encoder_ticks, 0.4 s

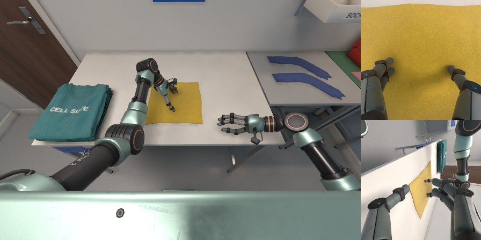R joints -12 47 117 103 -64 -68, 406 -184 902, 21 87 -44, 10 42 90, 45, tips 0 -31 146, 12 31 147, -12 30 147. L joints 42 -11 58 18 -96 7, 621 34 820, 2 -44 -90, -100 4 -4, 110, tips 0 64 145, 12 -63 147, -12 -63 147. Torso joints 662. Base. Head 0 58. Camera 118 -3 1409, 53 0 -85, 0 -100 0
1908,2581,3378,3217,1319,1275,45,0,-31,146,12,31,147,-12,30,147,2529,1922,2712,2250,953,2128,110,0,64,145,12,-63,147,-12,-63,147,662,0,0,2048,2047,2707

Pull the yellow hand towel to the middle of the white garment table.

1914,2572,3375,3209,1311,1280,45,0,-32,146,12,30,147,-12,30,147,2531,1924,2702,2254,959,2126,109,0,65,146,12,-63,147,-12,-60,147,662,-53,-25,2046,2047,2707
